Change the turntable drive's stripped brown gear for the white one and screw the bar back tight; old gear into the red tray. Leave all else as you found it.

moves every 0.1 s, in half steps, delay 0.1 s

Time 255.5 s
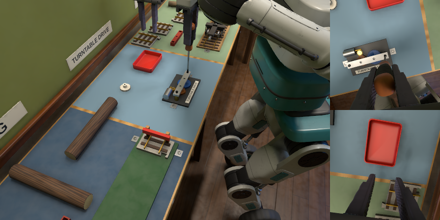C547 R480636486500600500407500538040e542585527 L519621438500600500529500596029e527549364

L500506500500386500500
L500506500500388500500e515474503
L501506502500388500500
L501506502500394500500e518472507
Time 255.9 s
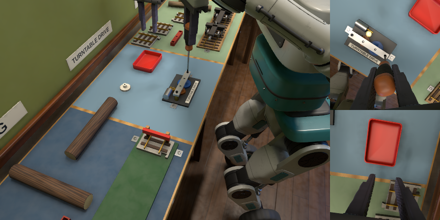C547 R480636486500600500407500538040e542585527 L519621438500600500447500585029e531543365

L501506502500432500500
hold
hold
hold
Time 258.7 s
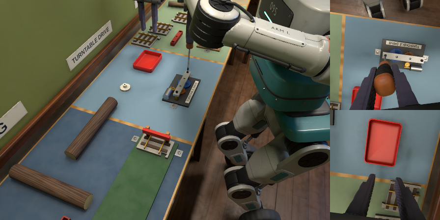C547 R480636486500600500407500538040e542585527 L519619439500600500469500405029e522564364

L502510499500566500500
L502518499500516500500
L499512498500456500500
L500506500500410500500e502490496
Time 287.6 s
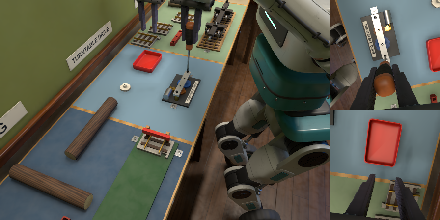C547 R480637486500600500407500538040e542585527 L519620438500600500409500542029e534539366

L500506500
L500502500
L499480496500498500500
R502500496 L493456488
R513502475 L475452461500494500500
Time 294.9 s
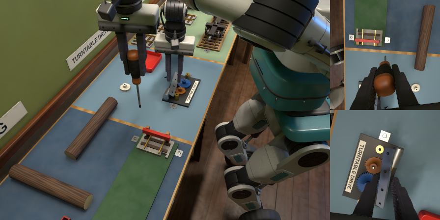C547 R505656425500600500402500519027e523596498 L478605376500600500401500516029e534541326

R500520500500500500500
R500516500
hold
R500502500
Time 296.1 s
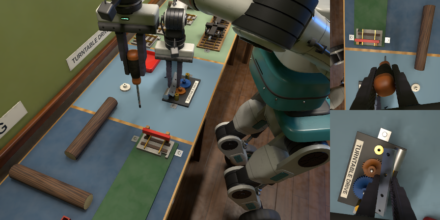C547 R505660425500600500402500519022e523597497 L478605376500600500401500516029e534541326

R500490500518500494500
R498488497520500493500
R489490476515500493500
R478492459510500497500
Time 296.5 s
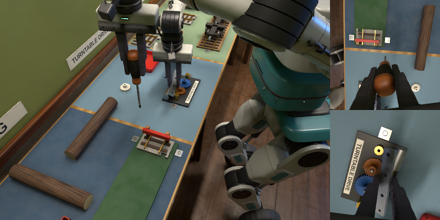C547 R505658425506599513402503519022e519595487 L478605376500600500401500516029e534541326

R466488458
R448484462
R428484472489500508500e494476482
R439498516496504505500
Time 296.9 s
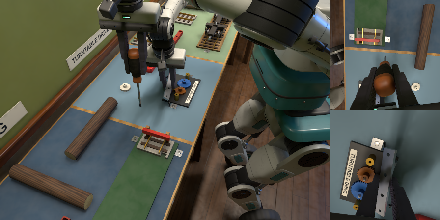C547 R497656417508598517402504519022e517592477 L478605376500600500401500516029e534541326

R448508537496514505500
R457522546496522505500
R464528542496522505500
R471524537499520506500
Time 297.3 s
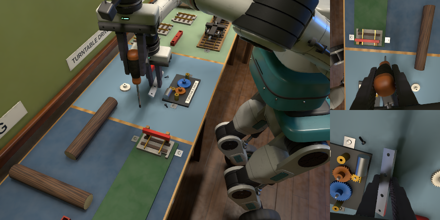C547 R486659425506599514405502531022e518593483 L478605376500600500401500516029e534541326

R484514522500512503500
R495506506
hold
hold
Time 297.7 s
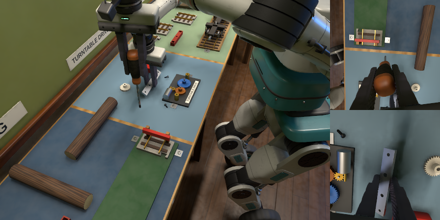C547 R483662429505599513407500537022e518594485 L478605376500600500401500516029e534541326

R500506500
R500512500
R500514500
R500510500500500500516
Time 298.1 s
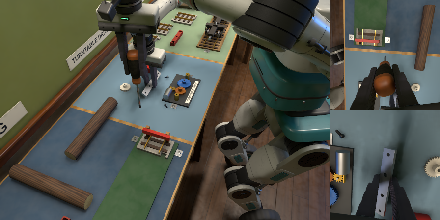C547 R483664429505599513407500537022e518595485 L478605376500600500401500516029e534541326

R500506500
hold
hold
hold
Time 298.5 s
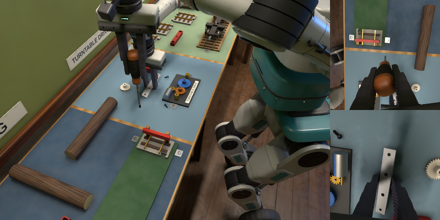C547 R483665429505599513407500537038e519595485 L478605376500600500401500516029e534541326

hold
R500498500
R500486500
R500476500
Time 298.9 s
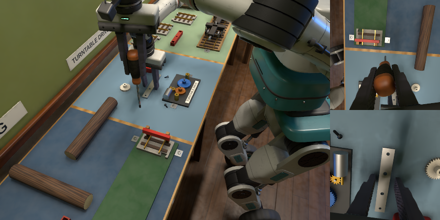C547 R483664429505599513407500537038e518595485 L478605376500600500401500516029e534541326

R500482500
hold
hold
R501500502491500504496
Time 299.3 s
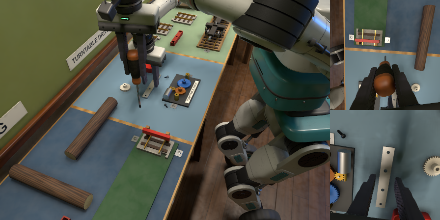C547 R483661429505599513407500537038e518594485 L478605376500600500401500516029e534541326

R501502502479500509500
R501504502468500511500
R501502502462500513500
R501500502461500515500
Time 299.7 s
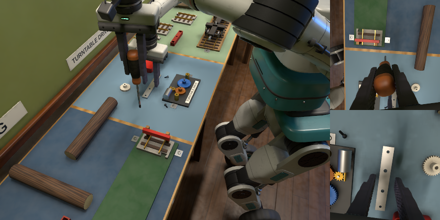C547 R483662430498600495407500537034e524597500 L478605376500600500401500516029e534541326

R502500503461498515500
R502500503461498515500
R501498502461500515500e559516574
R501498502461500515500
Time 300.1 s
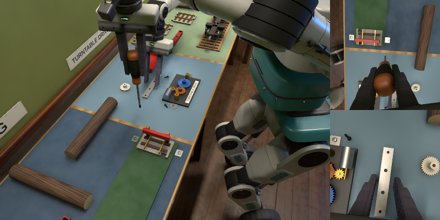C547 R483661430487593467407500537034e536602517 L478605376500600500401500516029e534541326

R502496503462498513500
R502496503462498513500
R502496503464500512500
R500504497473500511500
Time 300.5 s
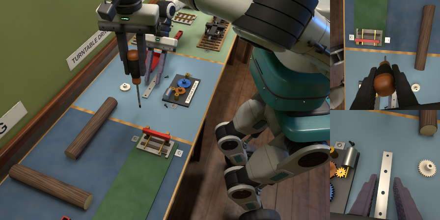C547 R484661431477578442407500536034e549606528 L478605376500600500401500516029e534541326

R494510489485500507500
R495514486494500502500
R496512488497500500466
R498508494
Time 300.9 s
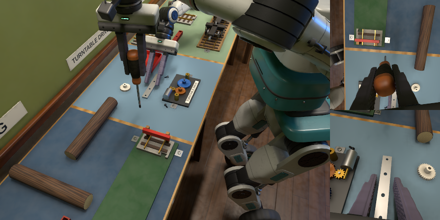C547 R483663429474571434407500536034e551609528 L478605376500600500401500516029e534541326

hold
hold
hold
hold
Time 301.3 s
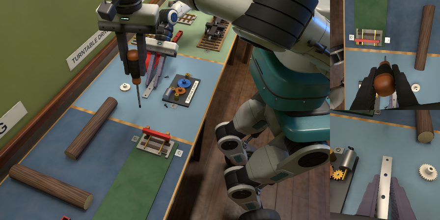C547 R483663428474571434407500536021e551609528 L478605376500600500401500516029e534541326

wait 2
R500486500
R500470500
R500442500
R500418500
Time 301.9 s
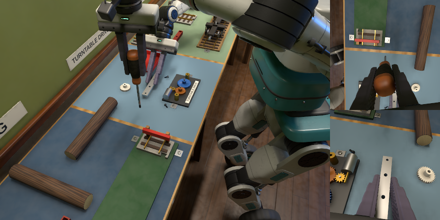C547 R483657428474571434407500536021e551607529 L478605376500600500401500516029e534541326

R500412500502508489500
R500422500502516476500
R500456500504530462500
R498488504507542450500e459476473
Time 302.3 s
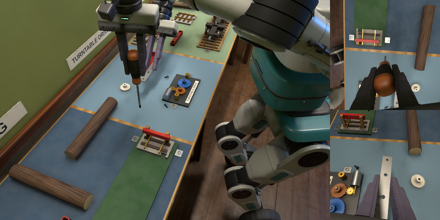C547 R483641429479576438414515548021e545601527 L478605376500600500401500516029e534541326

R500504503509548443500e457480467
R500504503512550443500
R500504503510552444500
R501504504508552444500
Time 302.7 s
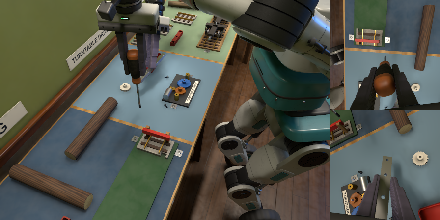C547 R483642429493586450450540577021e536597519 L478605376500600500401500516029e534541326

R499506506506550442500
R500504503508550441500
R500504503512550443500e468486459
R500504503513550445500
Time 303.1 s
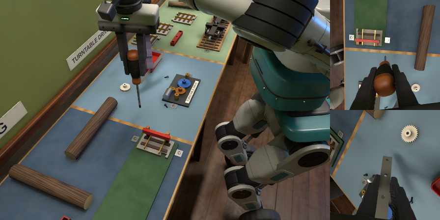C547 R483643430514588454503546589021e529595510 L478605376500600500401500516029e534541326

R500502503510550444500
R500504503508552444500
R500504503508552444500
R502504503509550446500
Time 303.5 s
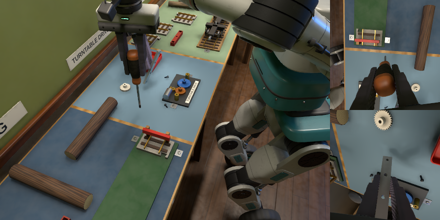C547 R483644431532581451553528580021e525595503 L478605376500600500401500516029e534541326

R501508504510544447500
R500514503509536453500
R500520500507522472500
R500524500503508490500
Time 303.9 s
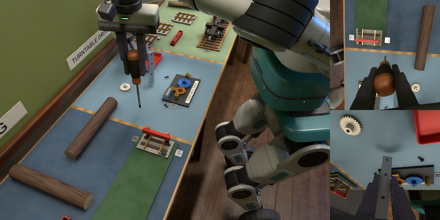C547 R483647431544571445577501563021e523598497 L478605376500600500401500516029e534541326

R498516501502502499500
hold
R500500500500500500500
hold
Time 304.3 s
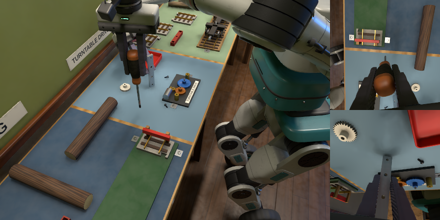C547 R483649431544571445578500563021e523599496 L478605376500600500401500516029e534541326

hold
R500502500
R500506500
R500506500
R500506500
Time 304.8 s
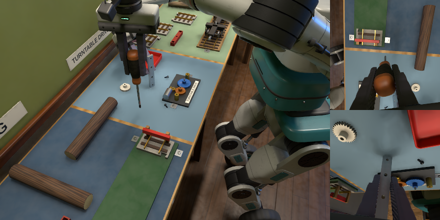C547 R483650431544571445578500563021e523599496 L478605376500600500401500516029e534541326

hold
hold
R500500500
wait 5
R500500500500500500527
hold
hold
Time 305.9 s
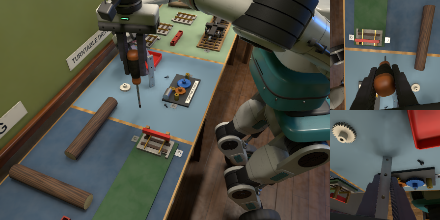C547 R483650431544571445578500563021e523599496 L478605376500600500401500516029e534541326

hold
hold
hold
hold
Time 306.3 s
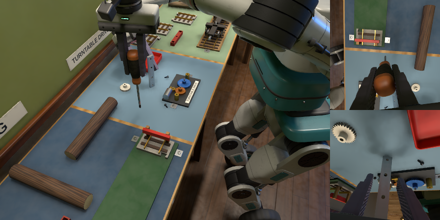C547 R483650431544571445578500563048e523599496 L478605376500600500401500516029e534541326

hold
R500500500505500504500
R502502499514500512500
R502502499525500519500
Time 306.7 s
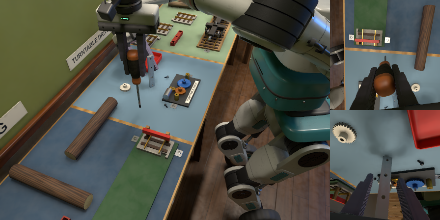C547 R483650431541575449578500563048e523598498 L478605376500600500401500516029e534541326

R502502499532500526500
R500500497535500529500
R502500499535500529500
R502500499535500529500
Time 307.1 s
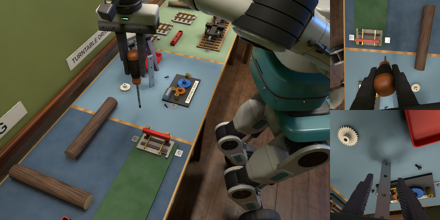C547 R483650431524592470578500563048e523592501 L478605376500600500401500516029e534541326

R500500497535500529500
R500502497535500529500
R502502499536500528500
R502500499536500528500e485464464
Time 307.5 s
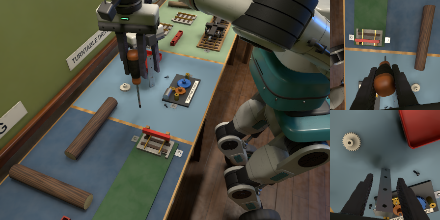C547 R483651430503600497578500563048e521586497 L478605376500600500401500516029e534541326

R502498496536500531500
R502498499536500531500
R502498499536500528500
R502500499536500528500
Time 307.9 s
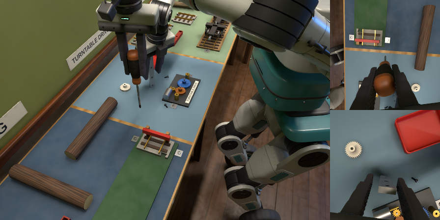C547 R484650430481595524578500562048e518580486 L478605376500600500401500516029e534541326

R502500496535500529500
R503500498533500527500e493484425
R503498498533500527500e498468418
R502498499528500524500e503468428
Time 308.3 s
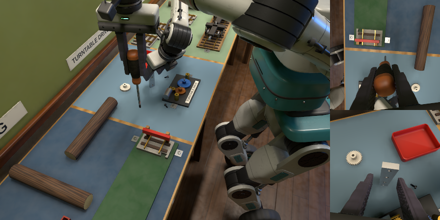C547 R484650429462579548578500562048e516576469 L478605376500600500401500516029e534541326

R500498497519500515500e505478444
R500498500512500509500
hold
hold
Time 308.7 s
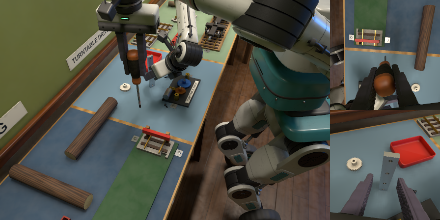C547 R484650429455570555578500563048e517573461 L478605376500600500401500516029e534541326

hold
R500500500499500498460
R500500500500500500460
R500500500500500500460
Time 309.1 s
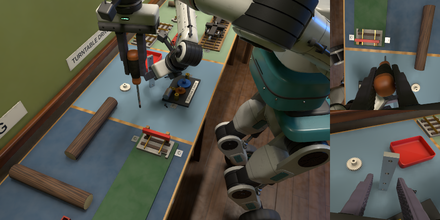C547 R484650429456571555578500563039e516573461 L478605376500600500401500516029e534541326

R500500500500500500462
R500500500
hold
R500492500e502486496
R500478500e505468494
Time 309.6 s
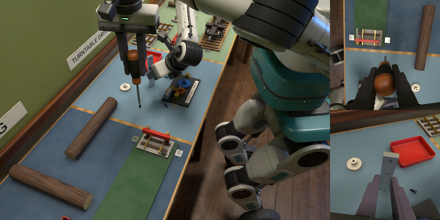C547 R484650429456571555578500563021e517572461 L478605376500600500401500516029e534541326

R502476499e506464495
R502488499e505478496
Re502494499
hold
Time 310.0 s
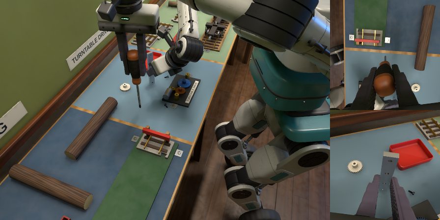C547 R484646429456571555578500563021e518567460 L478605376500600500401500516029e534541326

hold
R500498500486506498500
R498496501470512497500
R498492501459518496500
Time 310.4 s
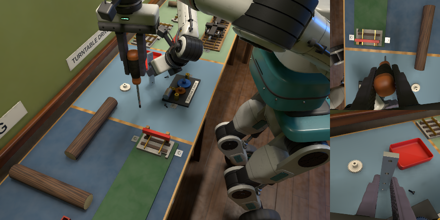C547 R484646429458575551580504560021e517567466 L478605376500600500401500516029e534541326

R500492500452522494500
R499492498453526491500
R497492500452526489500e511506584
R499492498451524492500e518508589
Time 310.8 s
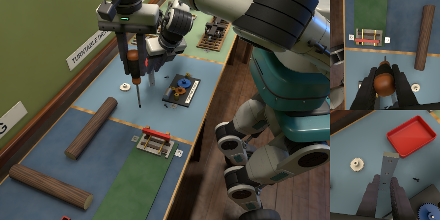C547 R484644429469591528589517541021e519567485 L478605376500600500401500516029e534541326

R499494498451524495500e522518589
R499498498452524494500
R499498498451524492500
R499496498450524490500
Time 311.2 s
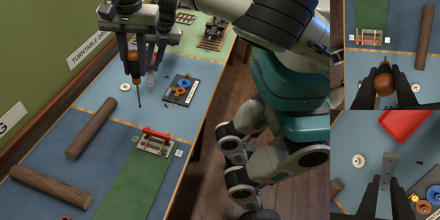C547 R484643429476597497596524516021e525573504 L478605376500600500401500516029e534541326

R500494500452524489500
R497496500453526491500
R499496498452526494500e549534568
R499496498451526495500
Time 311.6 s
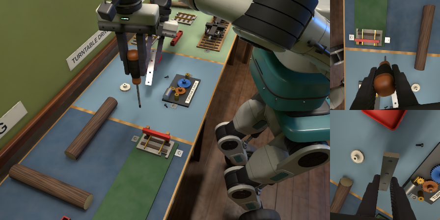C547 R483642429479592466598518489021e535581519 L478605376500600500401500516029e534541326

R499496498451524492500
R499506498452522489500
R497518500456518491500
R498554501474512495500
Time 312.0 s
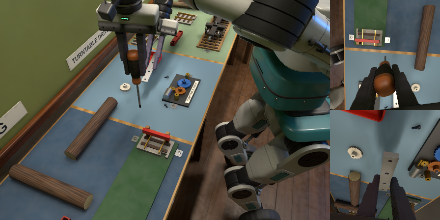C547 R483643428476575439594504467021e546590530 L478605376500600500401500516029e534541326

R498586501e506530501
R502586499
R500564500
R501540502500500500500
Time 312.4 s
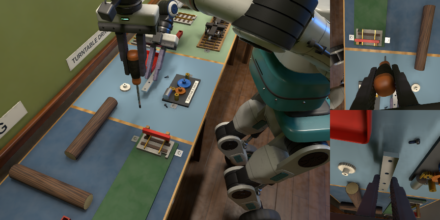C547 R483659428475571434593500464021e547596529 L478605376500600500401500516029e534542326

R500524500
hold
R502502499
hold
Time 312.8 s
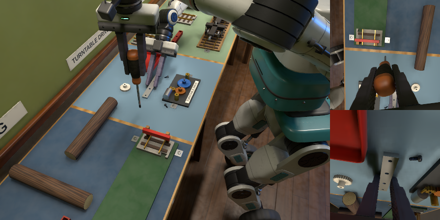C547 R483663428475571434593500464021e547598529 L478605376500600500401500516029e534541326

hold
R500500500500500500515
hold
hold
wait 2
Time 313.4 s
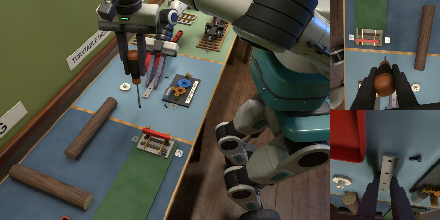C547 R483663428474571434593500464036e547598529 L478605376500600500401500516029e534541326

hold
R501496504
R507478520
R515460536502496503488
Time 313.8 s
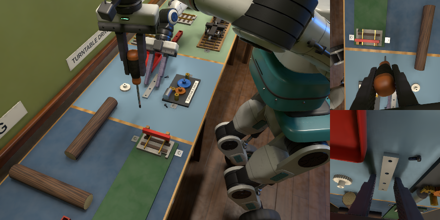C547 R484661430474571434593500464036e548597530 L478605376500600500401500516029e534541326

R522454536515478516500
R528460524525460529500
R526476505532448536500
R523492490535442539500
